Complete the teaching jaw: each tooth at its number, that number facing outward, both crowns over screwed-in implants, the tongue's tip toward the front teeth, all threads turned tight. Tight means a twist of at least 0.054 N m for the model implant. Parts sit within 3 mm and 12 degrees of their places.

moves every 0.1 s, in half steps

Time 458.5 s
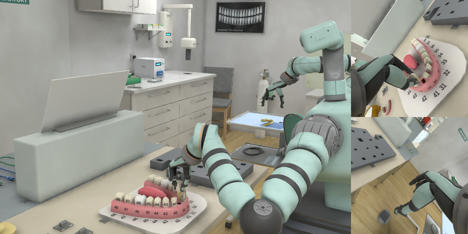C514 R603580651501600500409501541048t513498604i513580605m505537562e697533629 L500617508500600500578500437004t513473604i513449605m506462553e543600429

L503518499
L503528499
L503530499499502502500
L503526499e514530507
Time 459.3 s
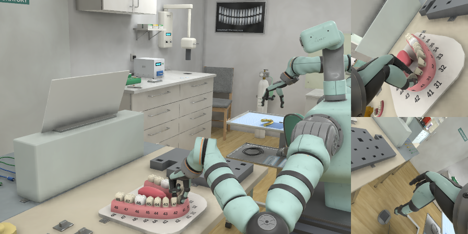C514 R603580651501600500409501541048t513498604i513580605m505537562e697533629 L500627508499600499577500436004t513473604i513449605m506462553e548608430

L503498499t500499500i500499500
Lt500501500
L501496498t500502500i500499500
Lt500502500i500498500
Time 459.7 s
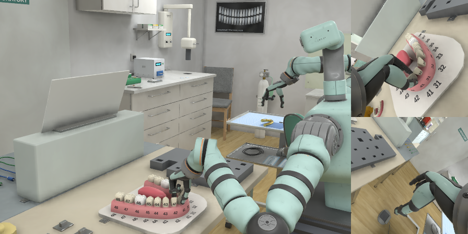C514 R603580651501600500409501541048t513498604i513580605m505537562e697533629 L500627508499600499577500436007t513474604i513447605m506462553e548608430

Lt500503500i500498500
Lt500503500i500497500
L503492499i500497500m500501502
L503474499m500500505
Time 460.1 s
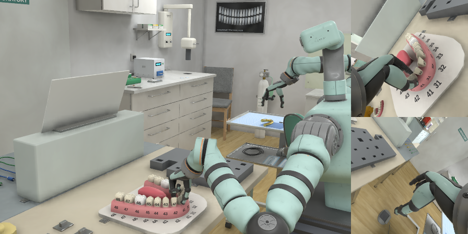C514 R603580651501600500409501541048t513498604i513580605m505537562e697533629 L500626508499600499577500436011t512477604i513445605m506462553e548608430

L501454498t500503500i500497500
L501434498t500508500i500492500m499500505e473454494
L505420496t500513500i500487500e472442491
L509412487t500517500i500483500m499501504e479432484
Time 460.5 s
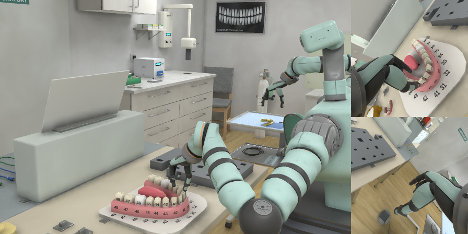C514 R603580651501600500409501541048t513498604i513580605m505537562e697533630 L500613507499600499577500436021t512484604i513437605m505463559e542597428

L511412479t500518500i500482500m500501503e490432479
L515422474e501444479
L517434470e510458481
L516452472m500500501
